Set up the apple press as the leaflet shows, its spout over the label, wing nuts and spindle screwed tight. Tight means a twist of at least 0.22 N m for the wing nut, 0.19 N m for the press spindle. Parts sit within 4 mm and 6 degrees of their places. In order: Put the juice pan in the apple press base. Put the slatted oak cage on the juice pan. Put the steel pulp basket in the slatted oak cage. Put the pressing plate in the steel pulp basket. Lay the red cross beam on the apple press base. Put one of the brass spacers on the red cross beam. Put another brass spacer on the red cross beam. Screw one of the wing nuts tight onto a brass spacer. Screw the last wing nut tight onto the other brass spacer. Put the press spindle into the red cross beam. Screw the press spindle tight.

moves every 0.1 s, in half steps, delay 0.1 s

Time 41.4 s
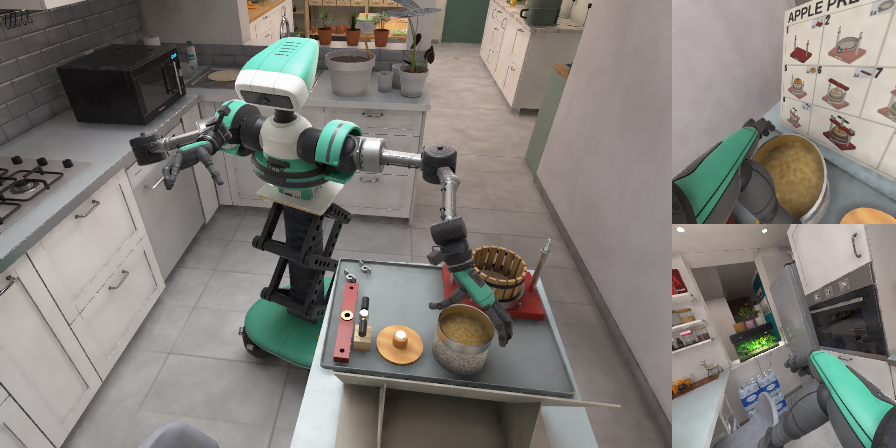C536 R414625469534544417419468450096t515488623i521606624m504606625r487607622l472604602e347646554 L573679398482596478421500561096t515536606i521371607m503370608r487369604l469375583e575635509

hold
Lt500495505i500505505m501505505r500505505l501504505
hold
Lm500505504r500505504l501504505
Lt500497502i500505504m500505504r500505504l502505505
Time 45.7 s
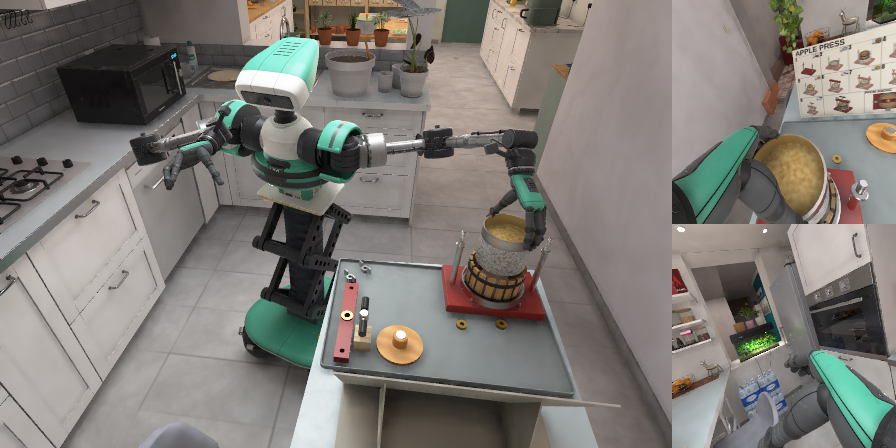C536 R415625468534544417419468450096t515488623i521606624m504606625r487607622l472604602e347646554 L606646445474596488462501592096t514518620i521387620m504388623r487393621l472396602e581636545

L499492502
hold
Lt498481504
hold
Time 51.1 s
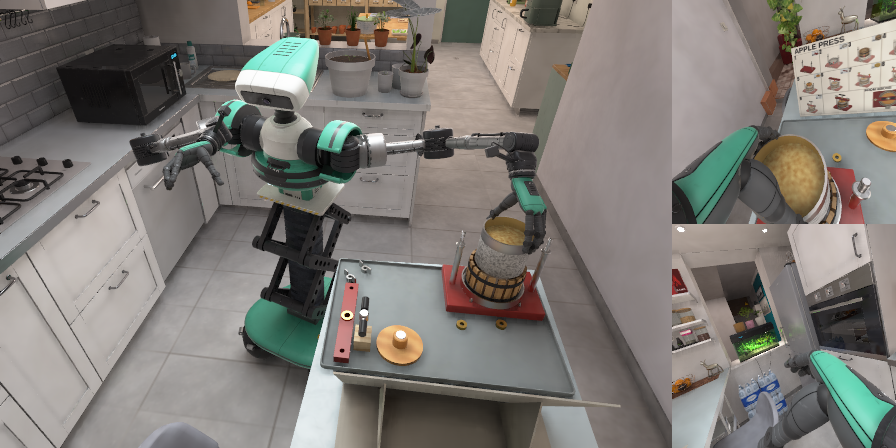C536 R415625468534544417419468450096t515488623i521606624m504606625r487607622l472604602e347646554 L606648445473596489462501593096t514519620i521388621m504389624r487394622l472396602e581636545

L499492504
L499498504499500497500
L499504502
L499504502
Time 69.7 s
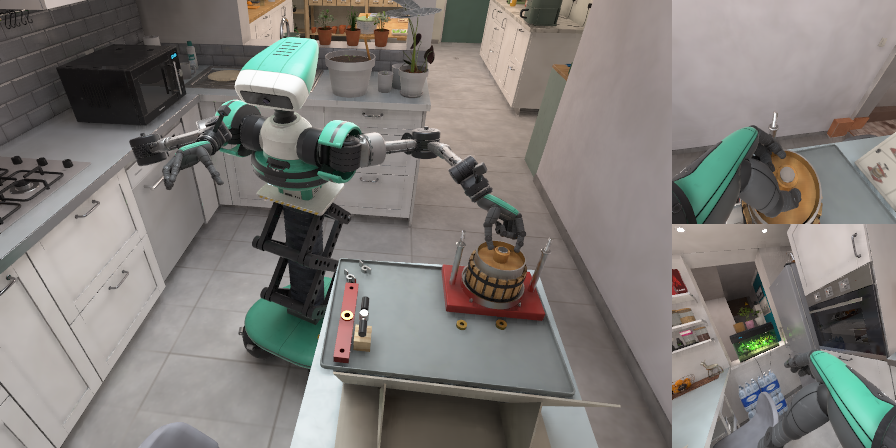C536 R414625469534544417419468450096t515488623i521606624m504606625r487607622l472604602e347646554 L607657447492571430401501513030t515485624i515422626m507457572r490460563l478460557e576646566

L500498500r500500502
hold
L500496500t500498500i500502500r500500502l501501502
L500478500502506501500t500495499i501506499l501501501
L502456501504512501500t500498500i500502500
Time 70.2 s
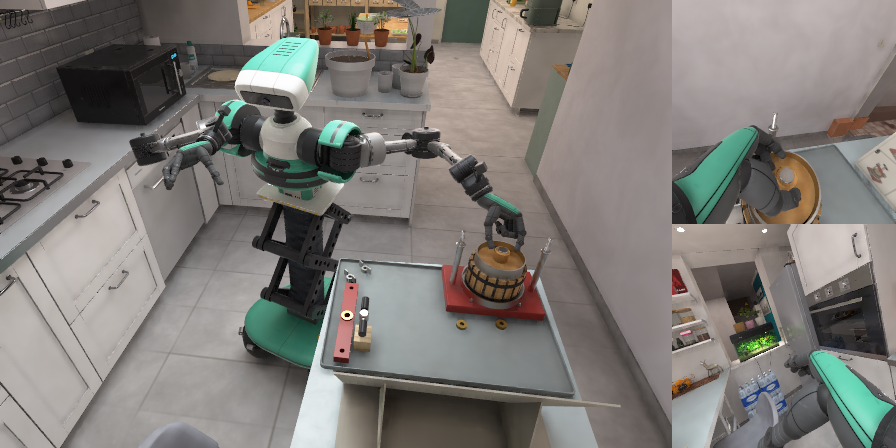C536 R414625469534544417419468450096t515488623i521606624m504606625r487607622l472604602e347646554 L607656446490571431401501515027t515482624i515424626m507456574r490460566l479461560e577645566

L503442499507520498500
L503434499509528497500
L503430497512534496500
L503430497512536496500
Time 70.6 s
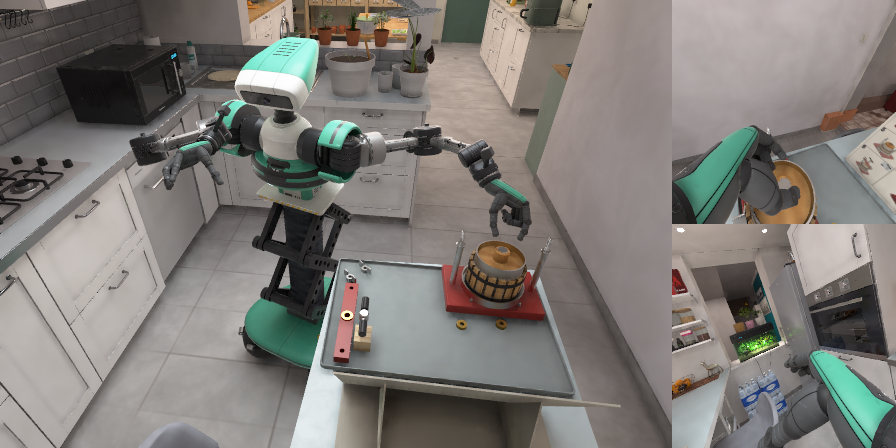C536 R414625469534544417419468450096t515488623i521606624m504606625r487607622l472604602e347646554 L607642446479576439406501533027t515482624i515424626m507456574r490460566l479461559e578640562

L503430497510536495500
L503430499511536493500
L503430499511536493500
L501428496509536492500
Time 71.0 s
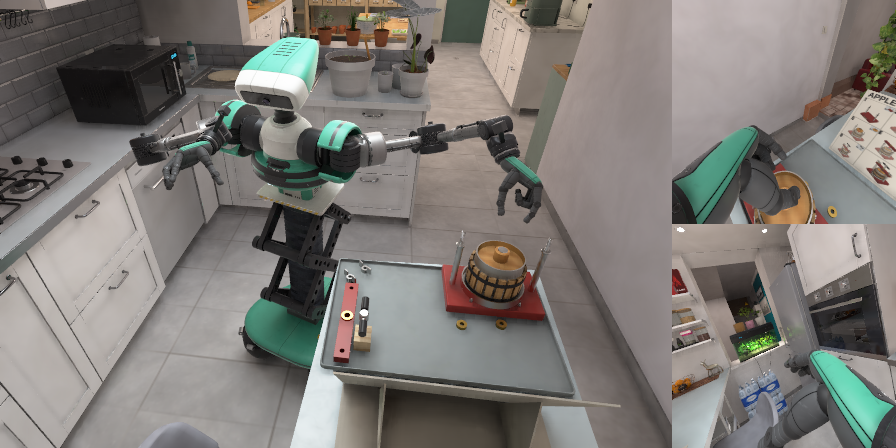C536 R414625469534544417419468450096t515488623i521606624m504606625r487607622l472604602e347646554 L607628446468582453418501557027t515482624i515424626m507456574r490460566l479461559e580635553

L497430495510536491500
L491434495510536491500
L475446494508536490500
L456460492508534490500
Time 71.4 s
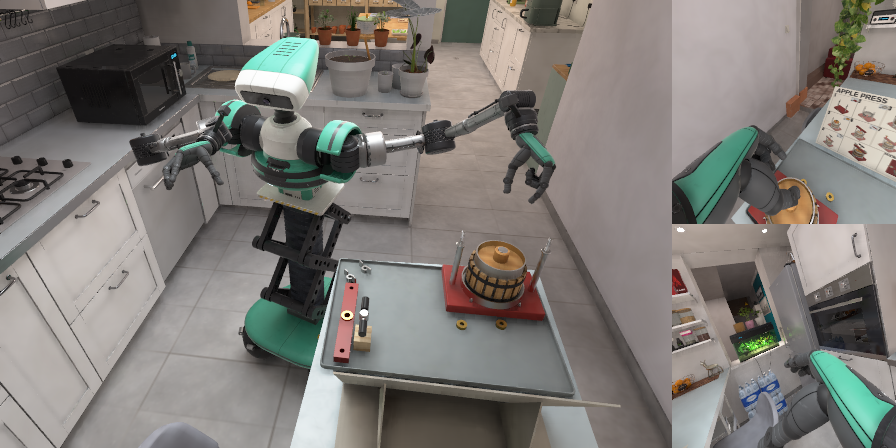C536 R414625469534544417419468450096t515488623i521606624m504606625r487607622l472604602e347646554 L605616446462586466434500575027t515482624i515424626m507456574r490460566l479461559e580628540

L444484492506534489500
L436506489506536489500
L436520489506536489500
L438528490506536489500
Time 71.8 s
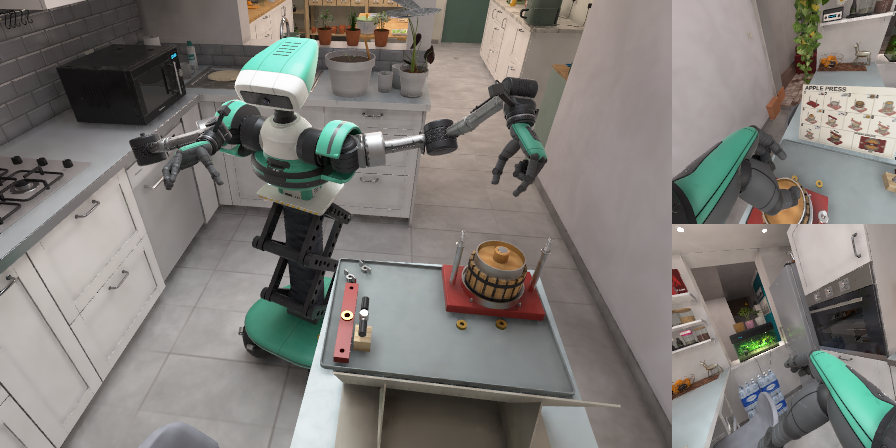C536 R414625469534544417419468450096t515488623i521606624m504606625r487607622l472604602e347646554 L591615444463591482458501591027t515482624i515424626m507456574r490460566l479461559e580628536

L440528490504536489500
L438528490504536489500
L436530491502534488500
L436530491502534488500
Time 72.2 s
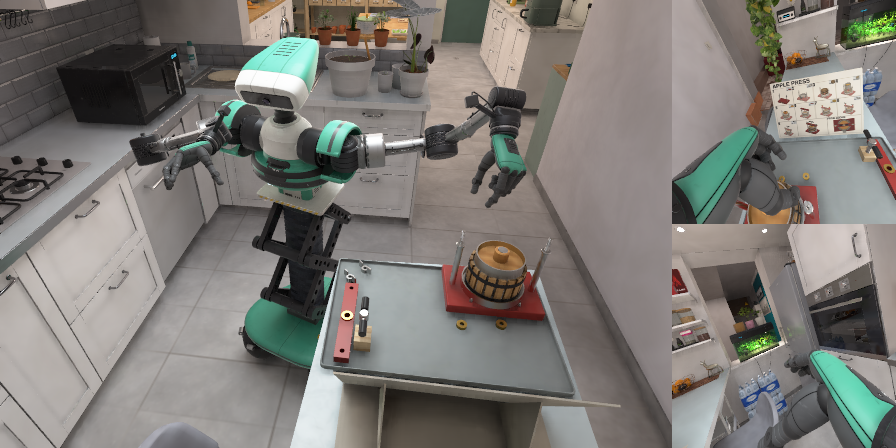C536 R414625469534544417419468450096t515488623i521606624m504606625r487607622l472604602e347646554 L579622442468595493483501598027t515482624i515424626m507456574r490460566l479461559e581631534

L437528492502536488500
L437528492502536488500
L437528492500536487500
L437530492498536487500
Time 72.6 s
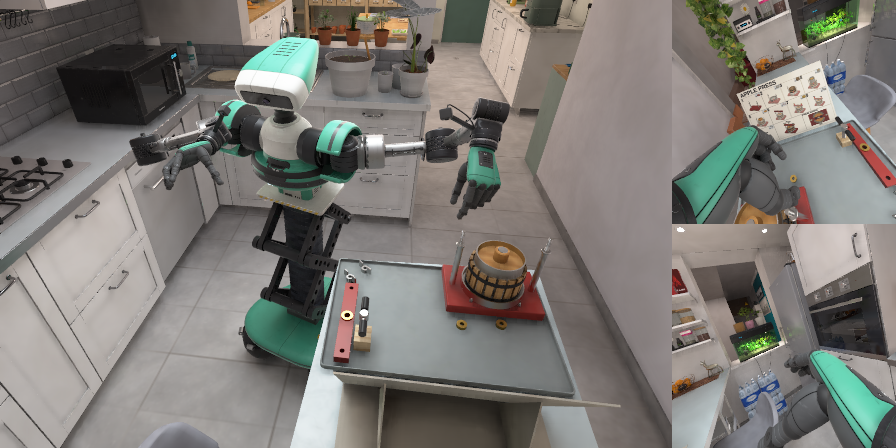C536 R414625469534544417419468450096t515488623i521606624m504606625r487607622l472604602e347646554 L567627441476597501505501600027t515482624i515424626m507456574r490460566l479461559e581633531

L437530492498536489500
L437530492498534489500
L437528492496534488500
L437528493496536488500
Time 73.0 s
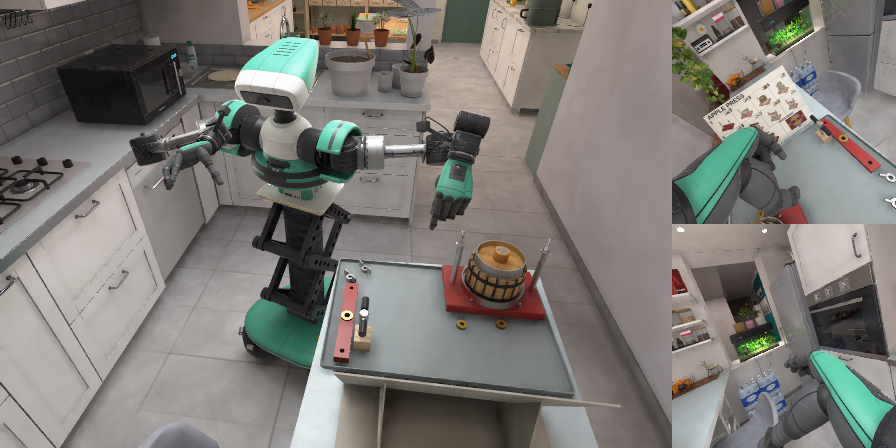C536 R414625469534544417419468450096t515488623i521606624m504606625r487607622l472604602e347646554 L553635439487599504534501594027t515482624i515424626m507456574r490460566l479461559e580634528

L437530493495536490500
L437530493493536489500
L439528494493534489500
L437528493492534491500
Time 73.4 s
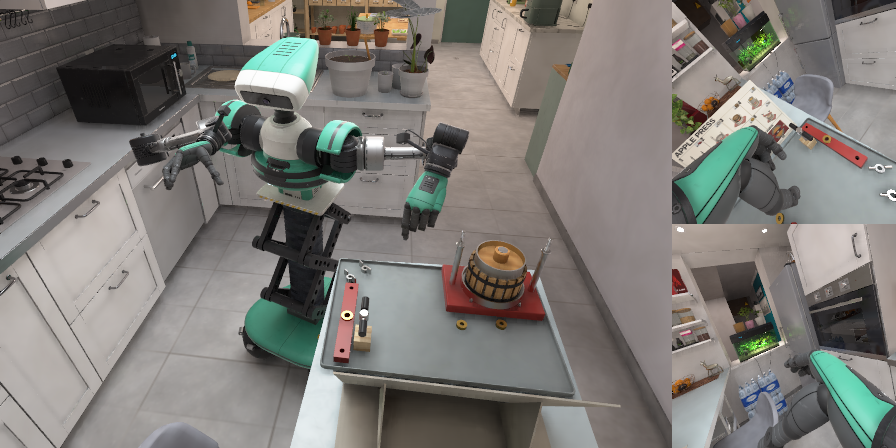C536 R414625469534544417419468450096t515488623i521606624m504606625r487607622l472604602e347646554 L542640438495600502555501584027t515482624i515424626m507456574r490460566l479461559e580635524

L437530493492536491500
L436530495491536490500
L438530496490536492500
L439530494490536492500
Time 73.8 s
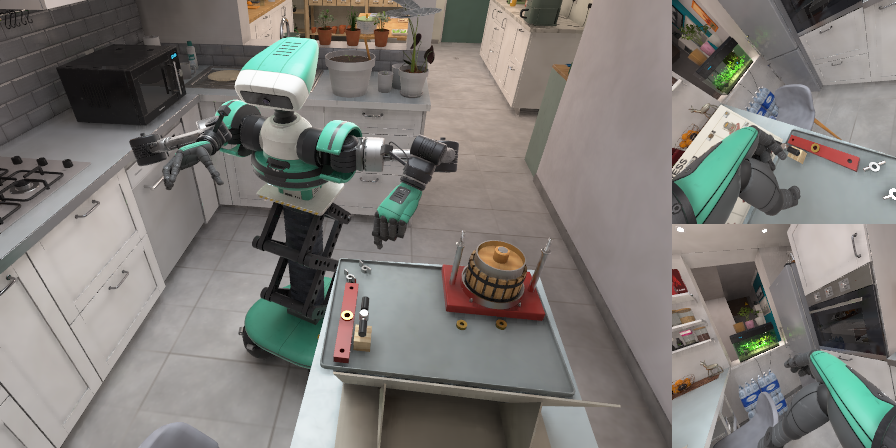C536 R414625469534544417419468450096t515488623i521606624m504606625r487607622l472604602e347646554 L527648436503600496577501564027t515482624i515424626m507456574r490460566l479461559e579636519

L441532493489534494500
L444538492489534494500
L451544490489536494500
L458548488489536496500
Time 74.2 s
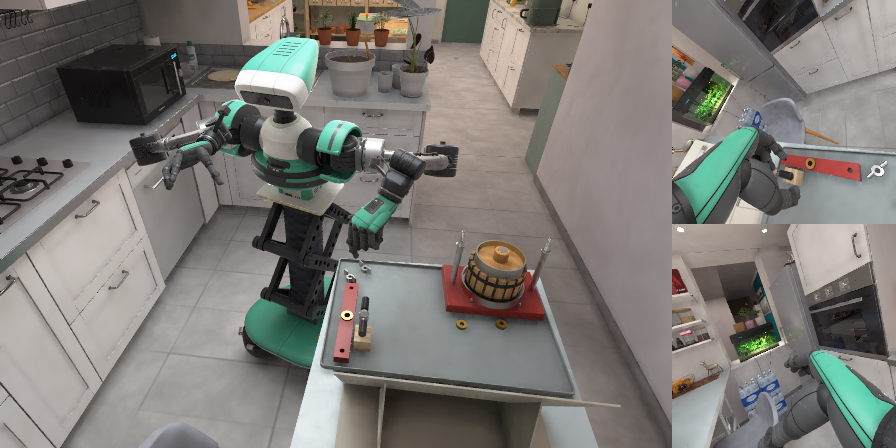C536 R414625469534544417419468450096t515488623i521606624m504606625r487607622l472604602e347646554 L515656434506599487591500542027t515482624i515424626m507456574r490460566l479461559e577636514

L465554484487534496500
L474558483486534497500
L485560482486536497500
L492562480488536498500
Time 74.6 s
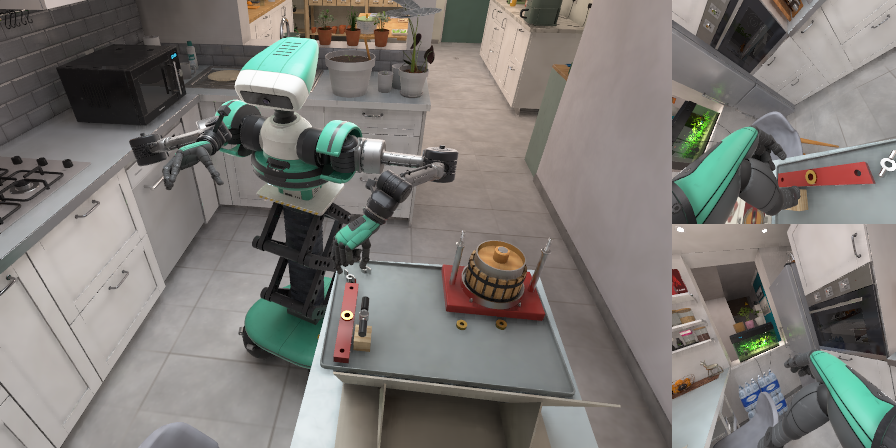C536 R414625469534544417419468450096t515488623i521606624m504606625r487607622l472604602e347646554 L509668430504597476598500518027t515482624i515424626m507456574r490460566l479461559e576637511

L494564479487536500500
L497564478487534500500
L501558479487530500500
L500552481489526501500
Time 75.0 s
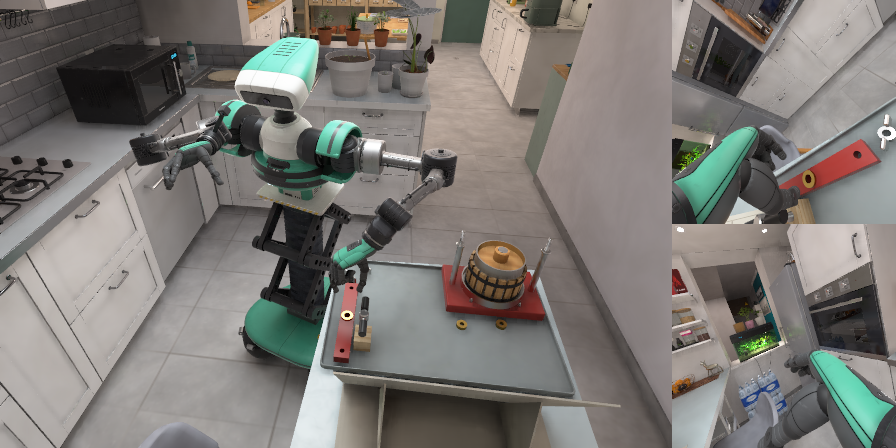C536 R414625469534544417419468450096t515488623i521606624m504606625r487607622l472604602e347646554 L508680425498595469600500496027t515482624i515424626m507456574r490460566l479461559e574639508

L499546485494516500500
L498538489
L498522493
hold
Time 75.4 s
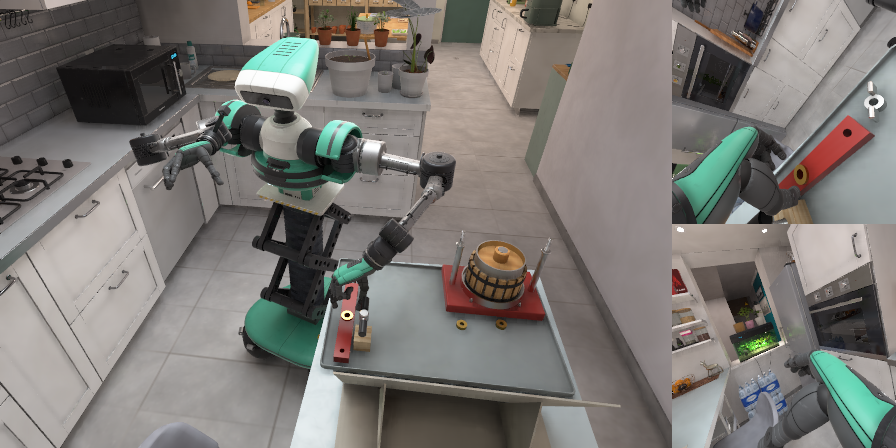C536 R414625468534544417419468450096t515488623i521606624m504606625r487607622l472604602e347646554 L508689422495594465599500486027t515482624i515424626m507456574r490460566l479461559e573640505

L500500500
hold
L502500501
L502510501
L502522501
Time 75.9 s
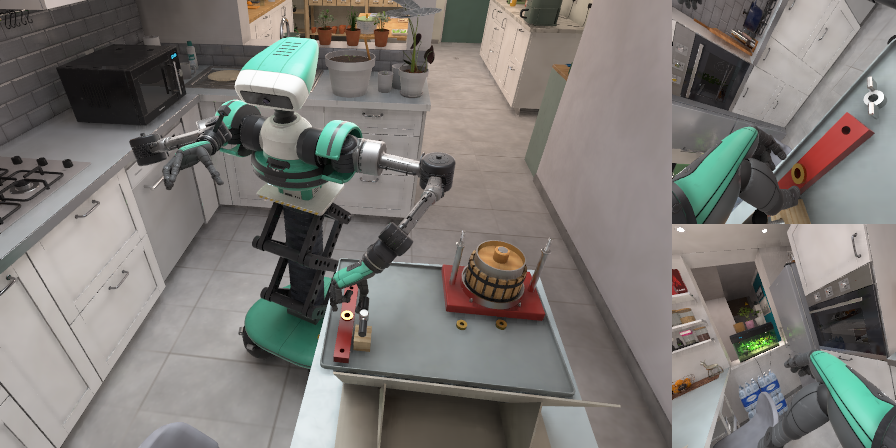C536 R414625469534544417419468450096t515488623i521606624m504606625r487607622l472604602e347646554 L508690422495594465599500486027t515482624i515424626m507456574r490460566l479461559e573640505

L502528501
L499528502
L499526502
L499522502
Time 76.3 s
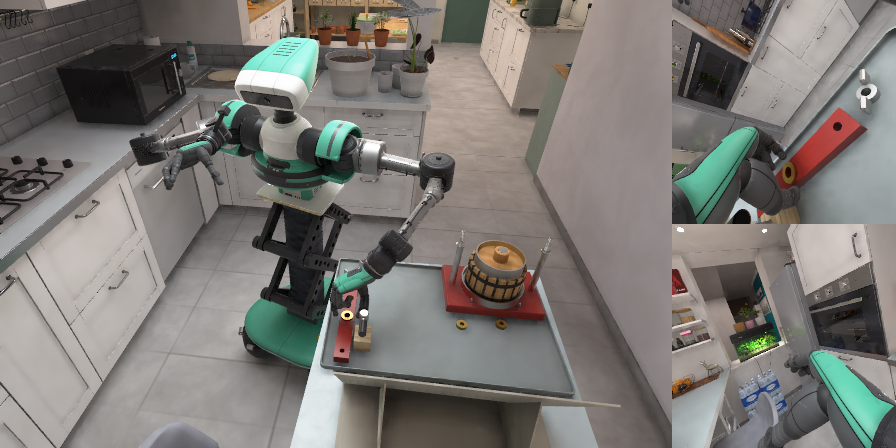C536 R414625469534544417419468450096t515488623i521606624m504606625r487607622l472604602e347646554 L508696422495594465599500487027t515482624i515424626m507456574r490460566l479461559e573640505

L500514500
hold
hold
hold
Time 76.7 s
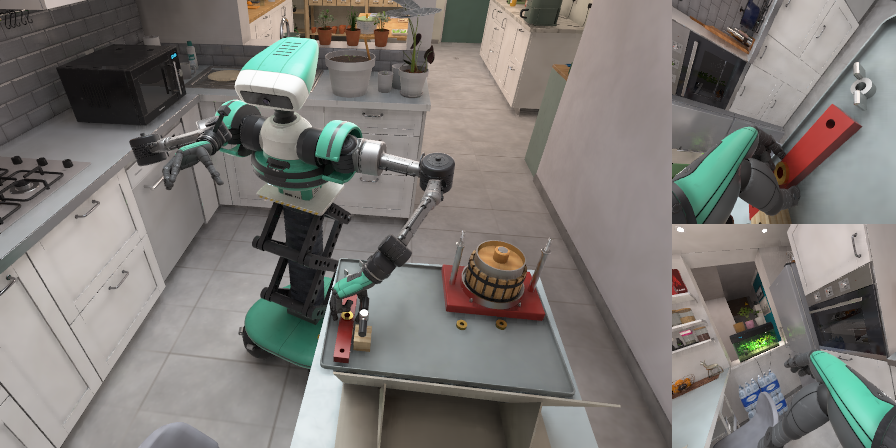C536 R414625469534544417419468450096t515488623i521606624m504606625r487607622l472604602e347646554 L508698422495594465599500487027t515482624i515424626m507456574r490460566l479461559e573640505

Lt500496500i500507500
hold
Lt500496500i500507500
Lt500496500i500507500
Lt500495499i501508498
Lt501485497i503517495m500500498r500500498l500499498
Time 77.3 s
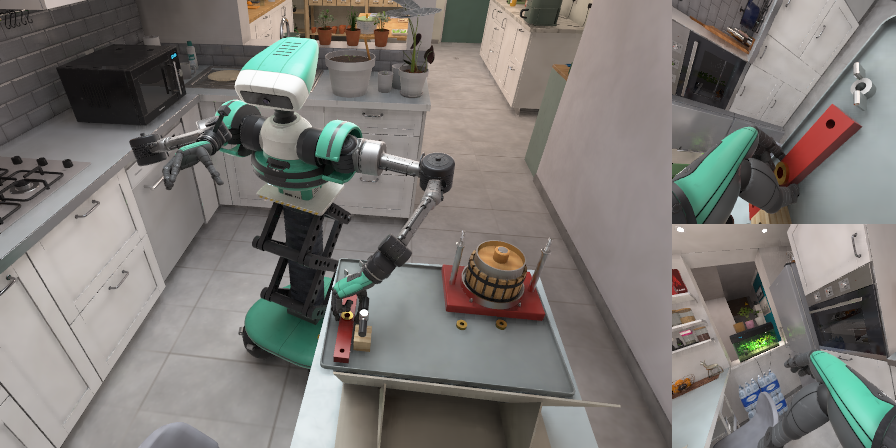C536 R414625469534544417419468450096t515488623i521606624m504606625r487607622l472604602e347646554 L508698422495594465599500486020t515478625i515432626m507456574r490460566l479461559e573640505

Lt502476493i504525491m500500497r500500497l501500497
Lt502474492i504525491m500500497l501500497
Lt502473492i504526490m500500497r500500497l501499497
Lt502474492m500500497r500500497l501500498
Li504527490m500500497l500500498
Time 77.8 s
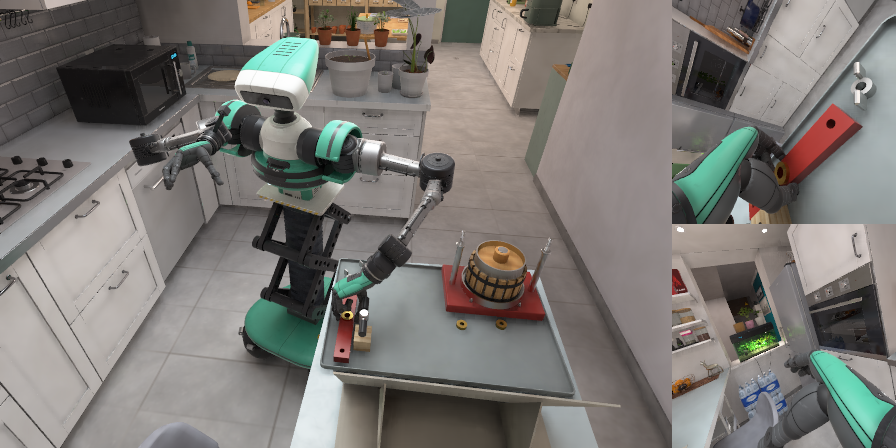C536 R414625468534544417419468450096t515488623i521606624m504606625r487607622l472604602e347646554 L508698422495594465599500487018t515477624i515432626m507456569r490460561l479460555e573640505

Lm500500497r500499497l500500498
hold
L501486504m500500497r500499497l500499498
L502464511
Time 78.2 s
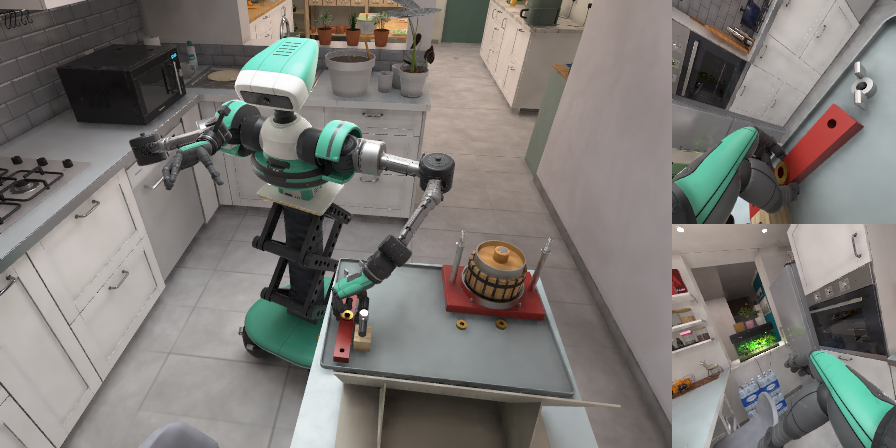C536 R414626468534544417419468450096t515488623i521606624m504606625r487607622l472604602e347646554 L508698422495594466599500487018t516477624i518432626m507456566r490459558l479460553e573640505

L502434518m500500497r500499498
L503408528t502474492m500499498l500499499
L506396534e514496528
L511396535r500499499l500499499
